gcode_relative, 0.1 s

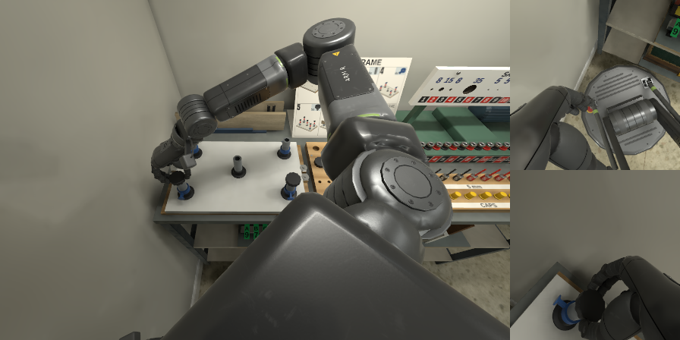R 420 -119 947, 0 -1 -100, 63 77 -1, 38, tips 15 20 124, 24 72 125, 6 72 125, -10 40 58, -21 40 53. L 101 145 789, -61 -35 -71, -75 -2 66, 96, tips 15 12 123, 21 -106 124, 4 -106 125, -13 -107 122, -28 -104 102. Base. Head -46 54. Camera 47 -53 1415, 40 -42 -81, -72 -69 1

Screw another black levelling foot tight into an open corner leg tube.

T1 G91 G1 X1.2 Y0.0 Z0.0 A0.2 B0.3 C-8.0 S22.9
